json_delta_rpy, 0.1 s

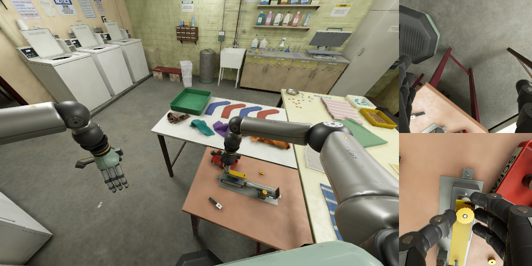R 526 -230 986, 0 0 -100, 96 -27 -1, 20, tips 0 -20 146, 23 15 146, 0 18 147, -23 15 146. L 497 284 1133, 1 -1 -100, 97 26 1, 126, tips 0 76 145, 23 -74 147, 0 -74 147, -23 -74 147. Base. Camera 138 -13 1656, 72 -12 -69, -16 -99 0

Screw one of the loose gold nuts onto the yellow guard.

{"right": {"position": {"x": -0.3, "y": -0.2, "z": 0.2}, "rotation": {"roll": 0.0, "pitch": 0.1, "yaw": 0.5}, "grip": 0.17, "thumb": {"thumb_x": 0.0, "thumb_y": -1.2, "thumb_z": 1.1}}}
